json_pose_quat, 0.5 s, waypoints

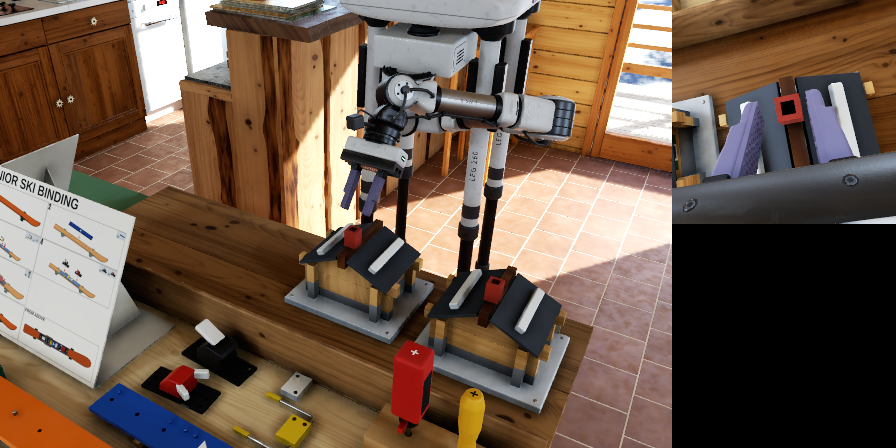R 706 96 207, 63 -4 -78, -6 -100 0, 35. Base. Camera 1568 524 750, -75 -41 -52, -48 88 0
{"arm": {"position": [0.706, 0.096, 0.207], "rotation": [0.011, 0.942, -0.029, 0.335], "gripper": 0.035}, "base": [0.000, 0.000, 0.000]}

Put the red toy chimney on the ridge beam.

{"arm": {"position": [0.635, 0.099, 0.248], "rotation": [0.007, 0.942, -0.024, 0.334], "gripper": 0.066}}
